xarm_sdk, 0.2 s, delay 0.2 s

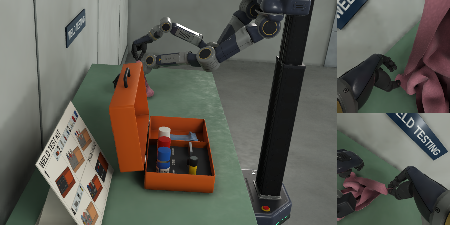R 676 -115 168, 14 -1 -99, 99 -9 14, 0, tips 15 35 125, 24 47 125, 6 50 127, -10 43 56, -22 41 51. L 736 33 36, 22 -5 -97, -95 20 -22, 34, tips 15 -23 125, 24 -71 125, 6 -72 126, -10 -40 66, -21 -39 60. Base. Camera 555 2125 837, -3 -92 -40, -100 0 7
right.set_servo_cartesian([675.6, -115.3, 167.5, 172.2, -0.3, 84.9])
right.set_gripper_position(0)
right.move_thumb(14.9, 34.8, 125.4)
right.move_index(23.7, 47.3, 124.7)
right.move_middle(6.5, 50.0, 126.8)
right.move_ring(-10.3, 43.1, 56.0)
right.move_little(-21.8, 41.5, 50.7)
left.set_servo_cartesian([735.9, 33.1, 35.9, -167.1, -0.1, -102.1])
left.set_gripper_position(298)
left.move_thumb(15.1, -22.7, 124.7)
left.move_index(23.7, -71.2, 125.1)
left.move_middle(6.4, -71.6, 125.6)
left.move_ring(-9.8, -40.1, 66.1)
left.move_little(-21.1, -39.2, 59.9)
base.move(0.0, 0.0, 0.0)

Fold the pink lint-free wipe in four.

right.set_servo_cartesian([675.7, -115.2, 167.5, 172.2, -0.3, 84.9])
right.move_thumb(18.8, 68.6, 110.5)
right.move_index(18.9, 33.9, 118.6)
right.move_middle(4.5, 33.6, 116.6)
right.move_ring(-10.4, 43.4, 55.9)
right.move_little(-21.4, 41.4, 50.6)
left.set_servo_cartesian([736.2, 33.5, 20.4, -167.0, 0.0, -102.1])
left.set_gripper_position(295)
left.move_thumb(15.2, -22.6, 124.7)
left.move_index(23.8, -70.6, 125.1)
left.move_middle(6.3, -71.4, 125.9)
left.move_little(-20.9, -39.2, 60.0)
base.move(-0.1, 0.2, 0.0)
